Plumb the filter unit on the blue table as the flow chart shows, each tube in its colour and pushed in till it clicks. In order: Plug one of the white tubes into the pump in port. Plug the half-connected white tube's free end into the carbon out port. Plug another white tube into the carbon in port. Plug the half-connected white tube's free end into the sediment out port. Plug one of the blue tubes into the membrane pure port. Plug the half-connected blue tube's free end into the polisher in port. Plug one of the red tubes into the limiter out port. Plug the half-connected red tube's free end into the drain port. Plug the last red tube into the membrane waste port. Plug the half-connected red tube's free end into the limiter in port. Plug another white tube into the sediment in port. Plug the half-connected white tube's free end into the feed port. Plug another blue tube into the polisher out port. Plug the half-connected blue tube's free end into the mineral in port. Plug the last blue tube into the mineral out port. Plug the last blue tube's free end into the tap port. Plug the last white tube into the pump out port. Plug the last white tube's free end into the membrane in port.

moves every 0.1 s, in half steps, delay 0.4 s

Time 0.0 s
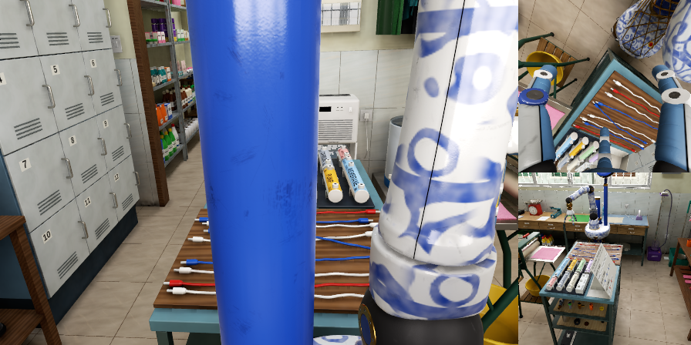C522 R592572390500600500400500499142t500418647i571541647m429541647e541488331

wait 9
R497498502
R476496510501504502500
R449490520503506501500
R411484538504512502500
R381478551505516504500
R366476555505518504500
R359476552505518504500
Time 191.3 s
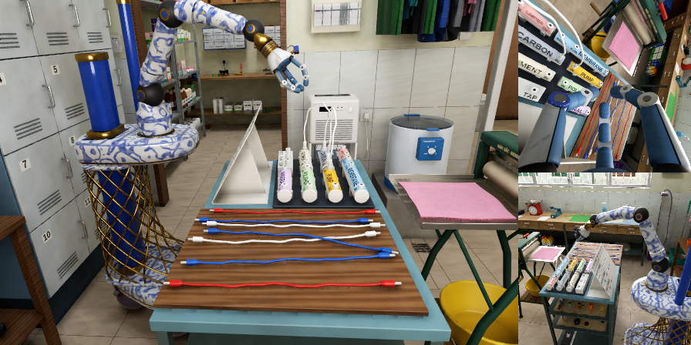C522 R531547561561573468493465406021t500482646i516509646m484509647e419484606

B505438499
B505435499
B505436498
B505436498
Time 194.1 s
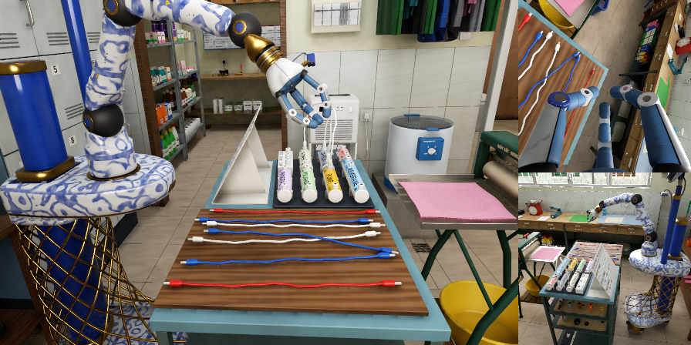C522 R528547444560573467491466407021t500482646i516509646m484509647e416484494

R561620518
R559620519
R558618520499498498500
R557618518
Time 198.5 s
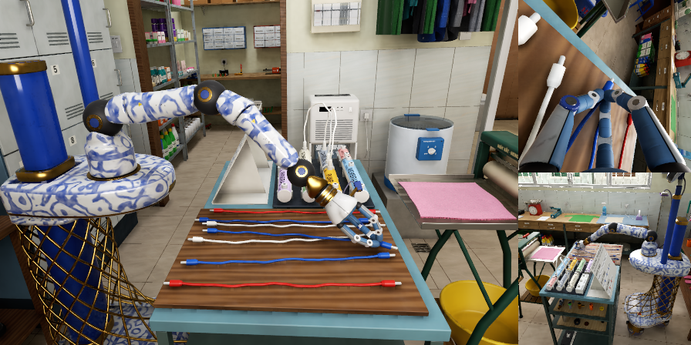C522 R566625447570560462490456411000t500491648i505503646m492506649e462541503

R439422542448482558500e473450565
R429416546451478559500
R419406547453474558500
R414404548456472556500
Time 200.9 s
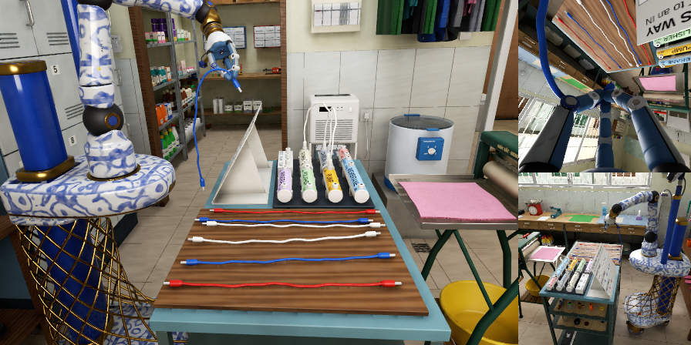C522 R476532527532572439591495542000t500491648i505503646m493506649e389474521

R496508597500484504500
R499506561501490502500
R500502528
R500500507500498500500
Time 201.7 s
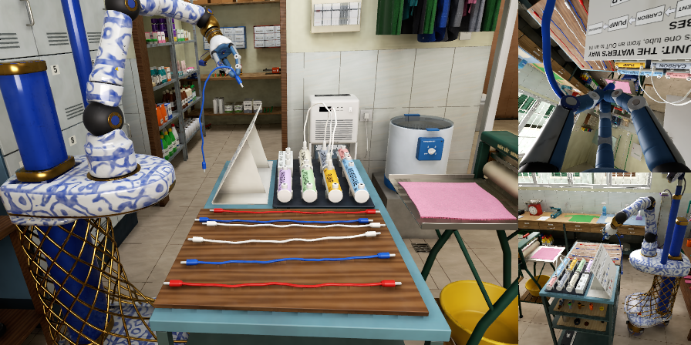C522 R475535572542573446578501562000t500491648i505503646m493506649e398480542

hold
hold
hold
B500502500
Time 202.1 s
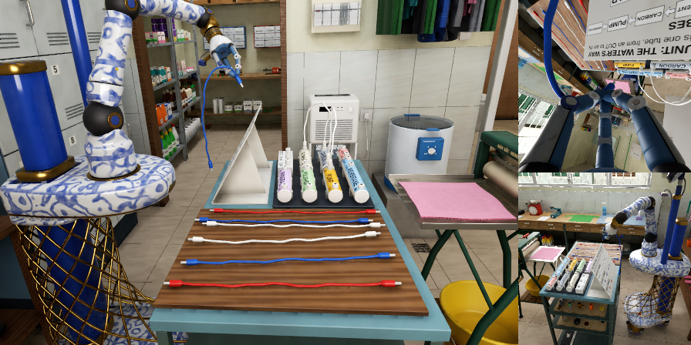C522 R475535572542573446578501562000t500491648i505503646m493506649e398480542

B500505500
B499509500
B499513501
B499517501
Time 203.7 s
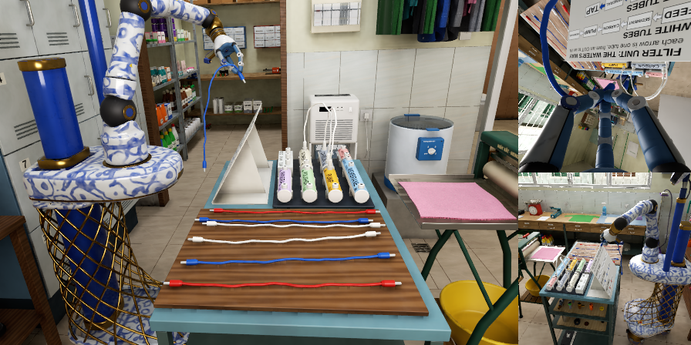C522 R476535601542573446578501563000t500491648i505503646m493506649e399480571

B497549502
B497550502
R501500502 B497549502
B497550501
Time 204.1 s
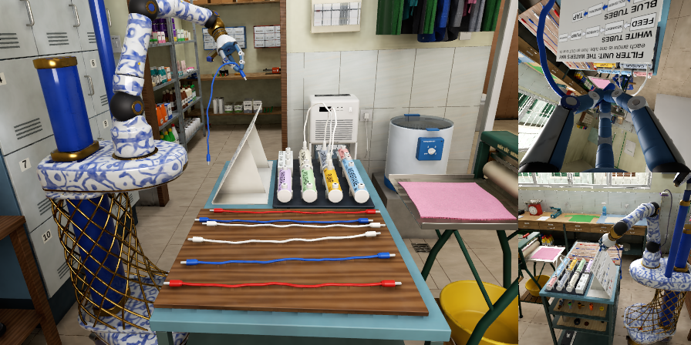C522 R476535621543573446577501563000t500491648i505503646m493506649e400480590

B497549501
B497549502
B498548502
B498547502
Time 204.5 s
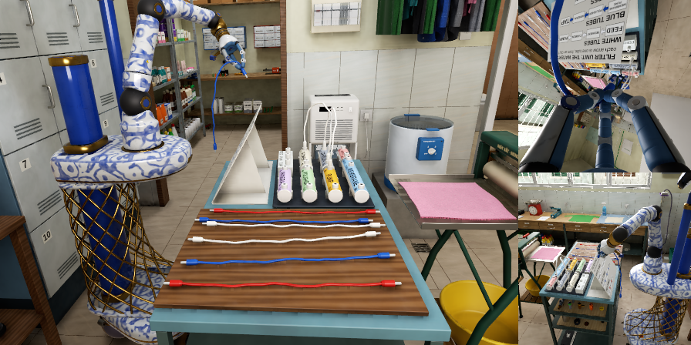C522 R476535642543573447577501564000t500491648i505503646m493506649e400480611

B497545502
B497542502
B498541501
B498538501
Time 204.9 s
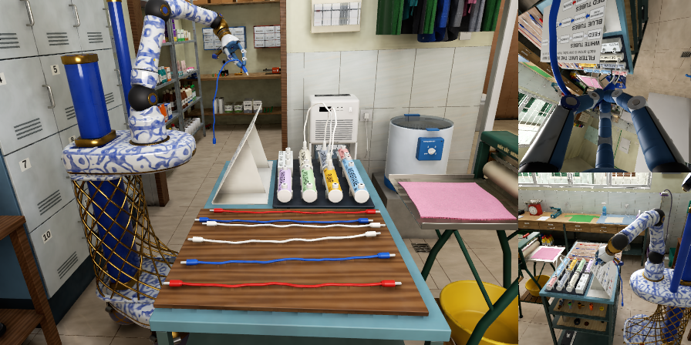C522 R477535663543573447577501564000t500491648i505503646m493506649e401480632

B498535501
B498531501
B498529501
B498525501
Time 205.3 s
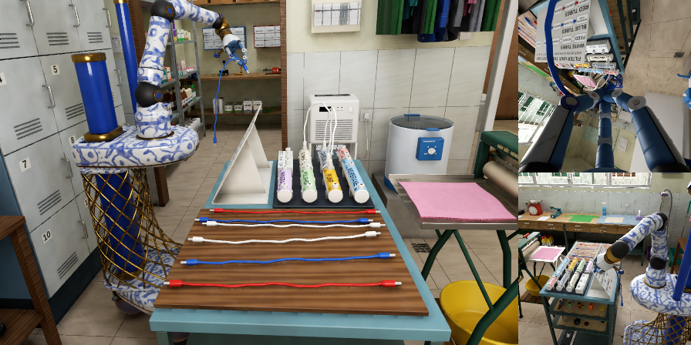C522 R477535682543573447576501565000t500491648i505503646m493506649e401480650

B499522501
B499518501
B499515501
B499510500
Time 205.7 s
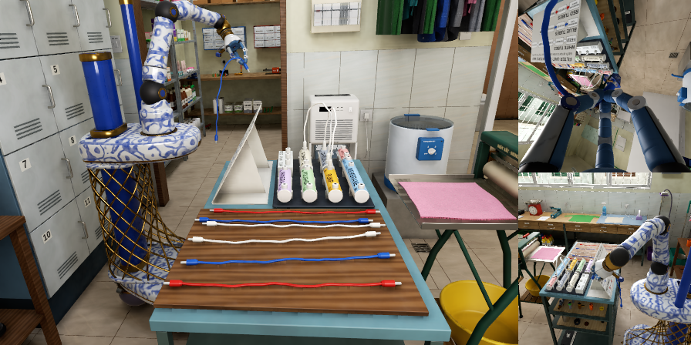C522 R477535696544573447576501565000t500491648i505503646m493506649e401480664

B500506500
hold
hold
hold
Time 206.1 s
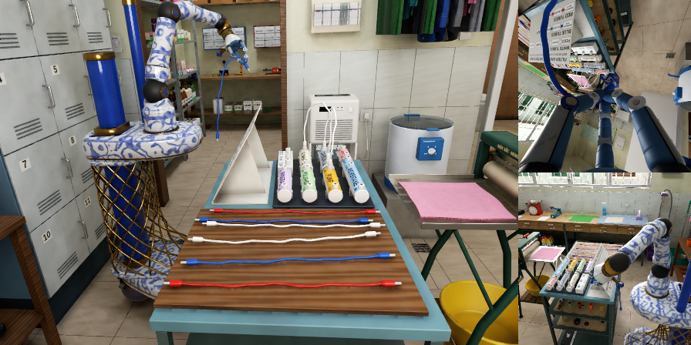C522 R477535704544573447576502565000t500491648i505503646m493506649e401480672

hold
hold
hold
hold
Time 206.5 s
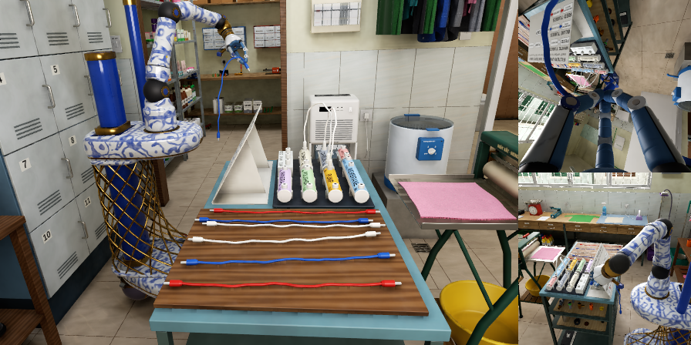C522 R477535705544573447576501565000t500491648i505503646m493506649e401480673

B500501499
B500506491
B500514476
B501523461
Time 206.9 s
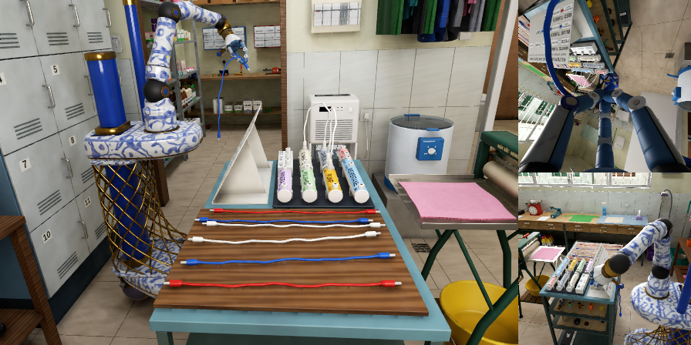C522 R477535705544573447576501565000t500491648i505503646m493506649e401480673

B502532447
B503538438
B503542430
B503542430
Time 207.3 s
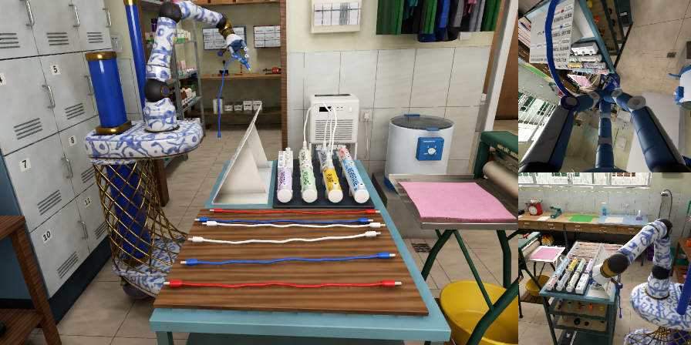C522 R479535704542573446578501563000t500491648i505503646m493506649e402480675

B503541432
B503537438
B502532447
B501525460
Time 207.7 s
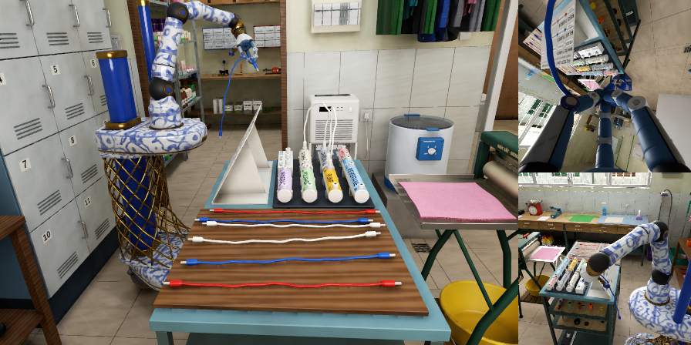C522 R490535700532573440588502548000t500491648i505503646m493506649e409480684

B500515476
hold
hold
B500500499
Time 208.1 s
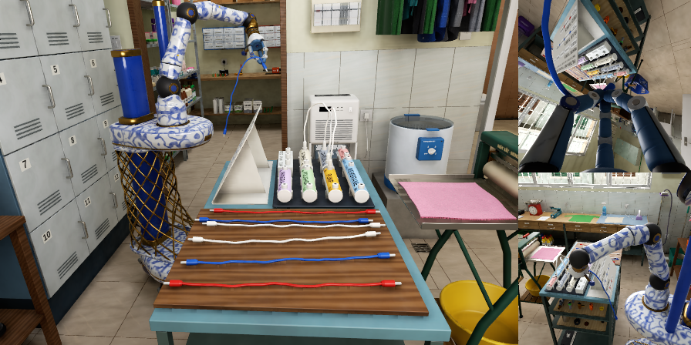C522 R500535692521573435595502532000t500491648i505503646m493506649e418480691

B500502498
B500503497
B500503495
B500503494
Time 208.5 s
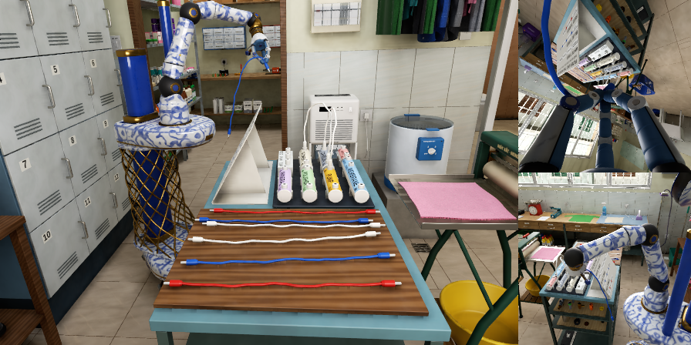C522 R502535690518573434596501528000t500491648i505503646m493506649e420480693

B501504493
B501505492
B500505491
B500506490
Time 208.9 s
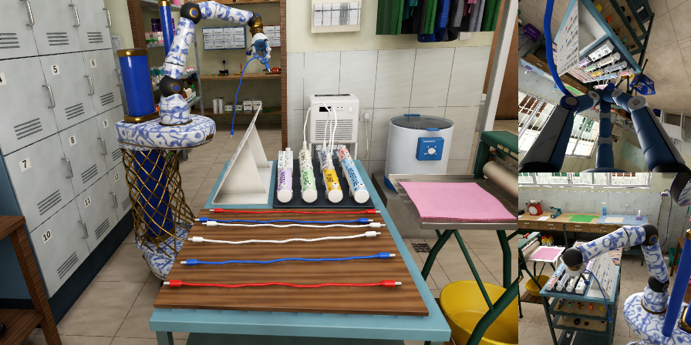C522 R503535690517573434596501527000t500491648i505503646m493506649e421480693

B500506489
B500507488
B500508487
Rm511492493 B500508487
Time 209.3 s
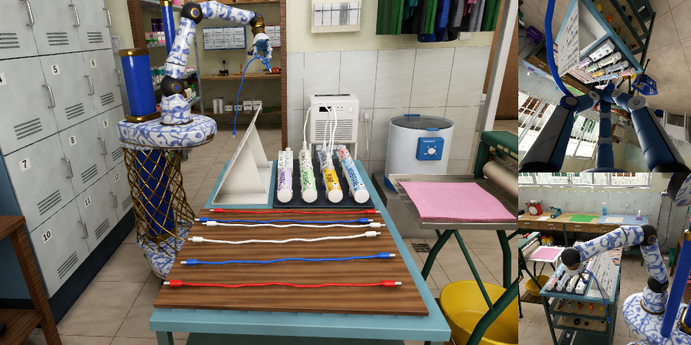C522 R505535689516573433597501524000t500491648i505503646m493506649e422480694

B500508486
B500509485
B500510485
B500510484
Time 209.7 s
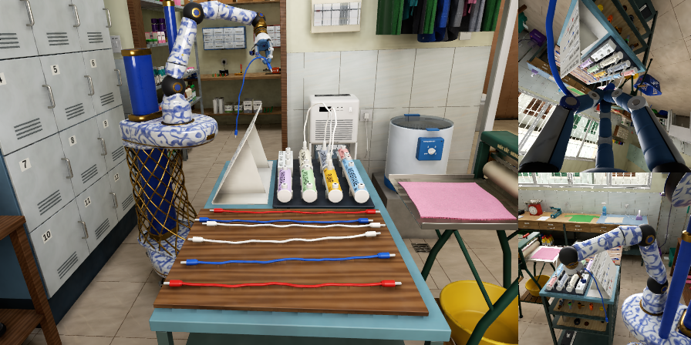C522 R506535687513573433598501521000t500491648i505503646m493506649e424480695

B501510483
B501510483
B500511483
B500511482
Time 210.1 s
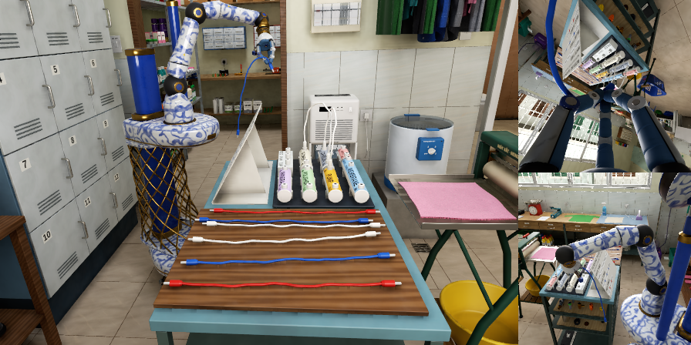C522 R508535685511573432599501517000t500491648i505503646m493506649e427480696

B500511482
B501511481
B500511481
B500511481
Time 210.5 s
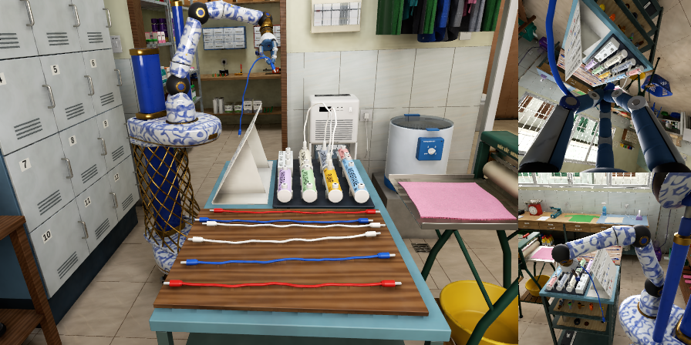C522 R510535682507573432599501512000t500491648i505503646m493506649e430480698

B500512481
B501512481
B501511482
B500511482
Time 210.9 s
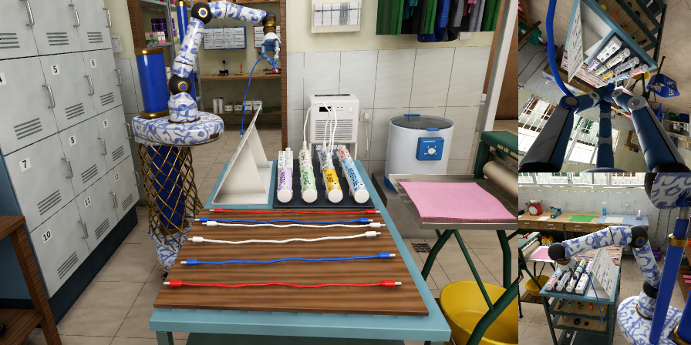C522 R513535679503573432600501507000t500491648i505503646m493506649e433480699

B500511482
B500511482
B501510482
B500510482
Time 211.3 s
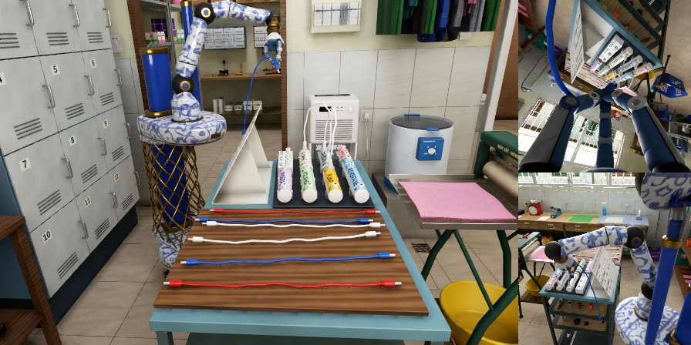C522 R515535676500573432600502501000t500491648i505503646m493506649e436480700

B500510483
B500510484
B501510485
B500509485
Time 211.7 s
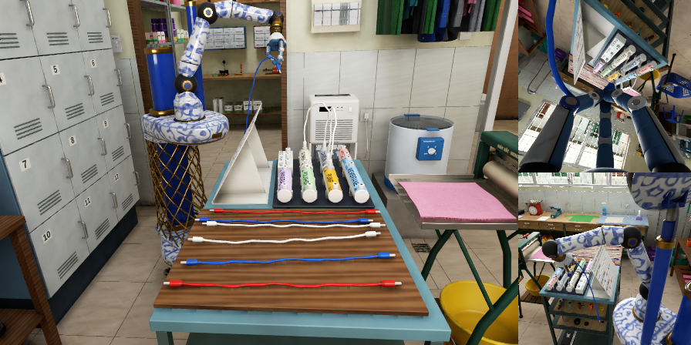C522 R517535673496573432600501496000t500491648i505503646m493506649e439480701

B500509485
B500508486
B500508487
B500507488
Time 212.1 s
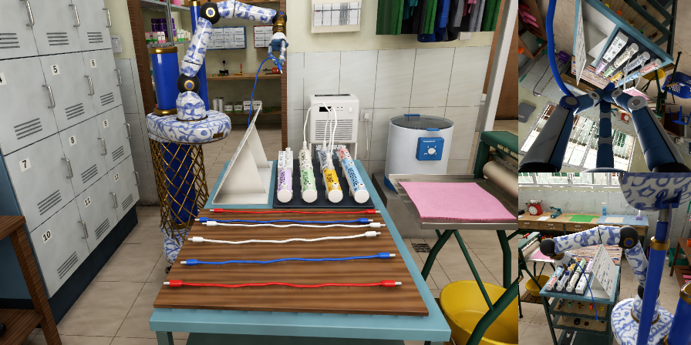C522 R518535670493573432600501491000t500491648i505503646m493506649e442480702

B500507489
B500507490
B500506490
B501505491
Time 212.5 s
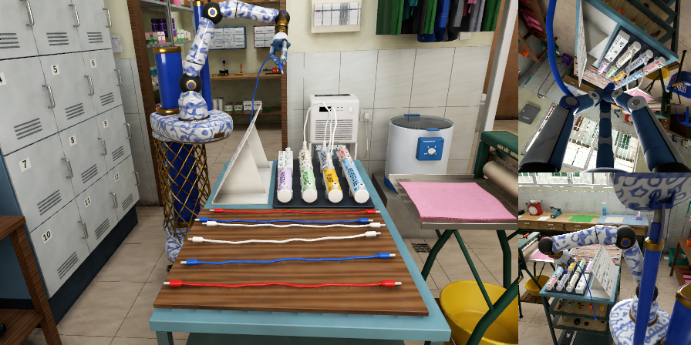C522 R519535667490573432599501487000t500491648i505503646m493506649e445480702

B501504493
B500504494
B500504494
B500503495
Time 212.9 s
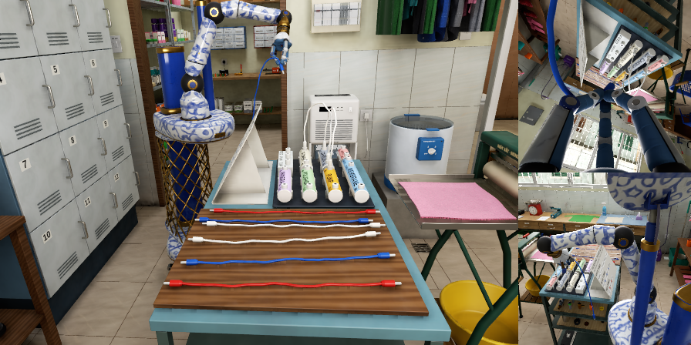C522 R520535665488573433599501484000t500491648i505503646m493506649e447480703

B500502497
B500501498
hold
B500503495
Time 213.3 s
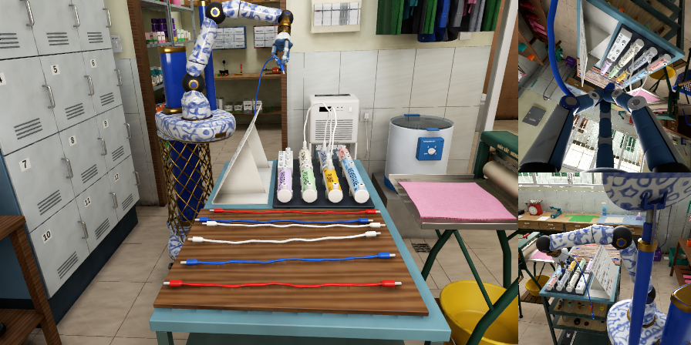C522 R521535664487573433598501482000t500491648i505503646m493506649e448480703

B500510484
B500516473
B500517473
B500509484
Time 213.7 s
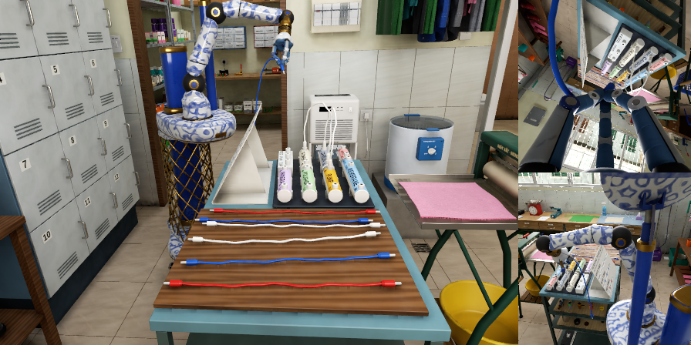C522 R521535663486573433598501481000t500491648i505503646m493506649e449480703

B501503494
hold
B500502498
B500503497
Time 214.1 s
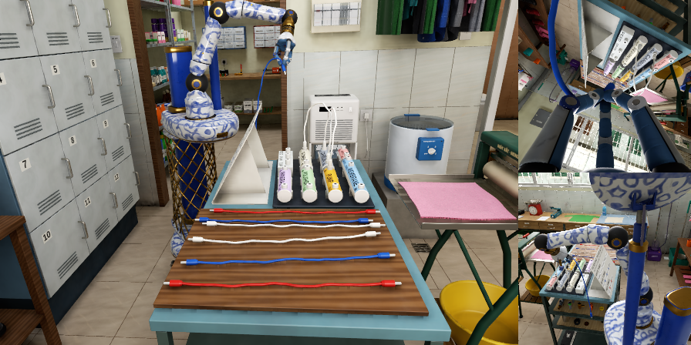C522 R522535660482573434597501476000t500491648i505503646m493506649e453480703

B500503495
B500503494
B500504493
B500505493
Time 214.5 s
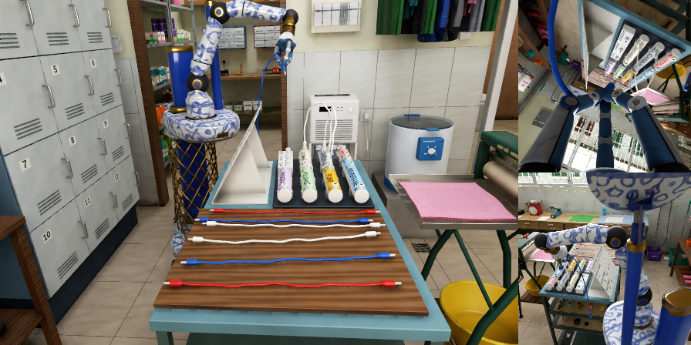C522 R523535658481573434597501474000t500491648i505503646m493506649e454480703

B500505492
B500505491
B500506489
B500507488
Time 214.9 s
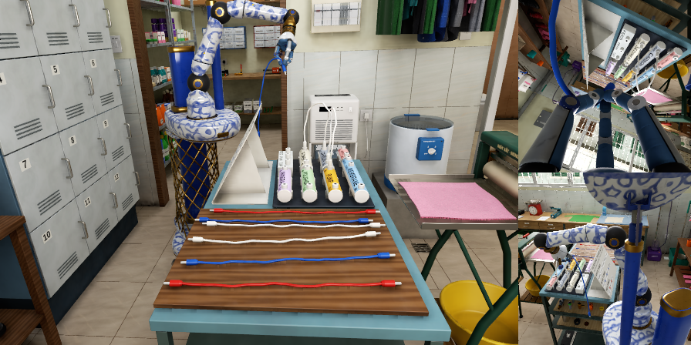C522 R523535657480573435596501472000t500491648i505503646m493506649e455480703

B500508488
B500508487
B500508486
B500509485
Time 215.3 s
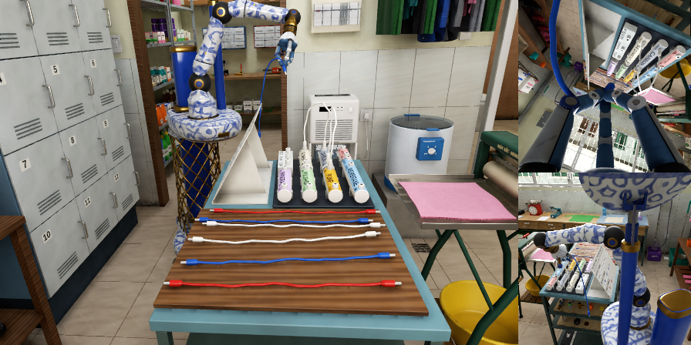C522 R523535656478573435595501470000t500491648i505503646m493506649e456480703

B501510485
B501509485
B500510484
B500510483
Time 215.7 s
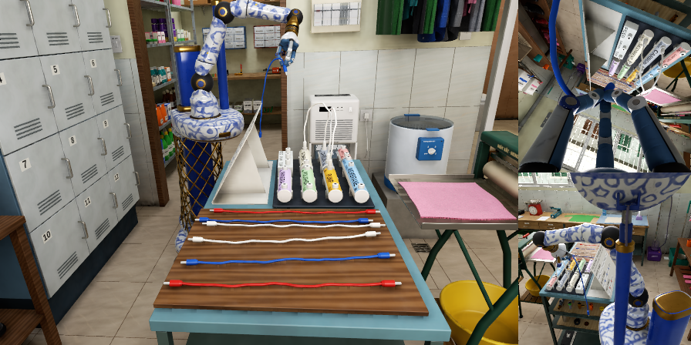C522 R524535653476573436594501466000t500491648i505503646m493506649e459480703

B500511482
B500510482
B500511482
B501511482
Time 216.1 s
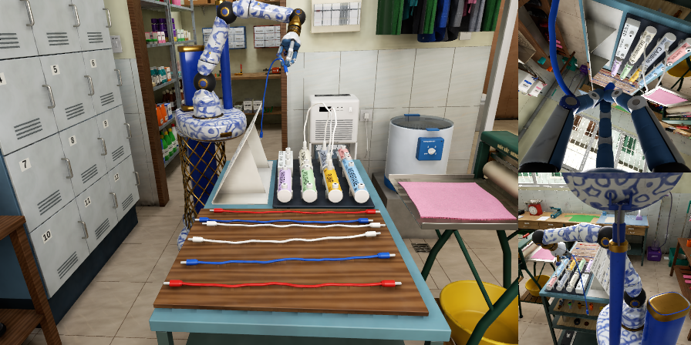C522 R525535650473573437593502463000t500491648i505503646m493506649e462480703

B501511481
B500511481
B500512481
B500512482
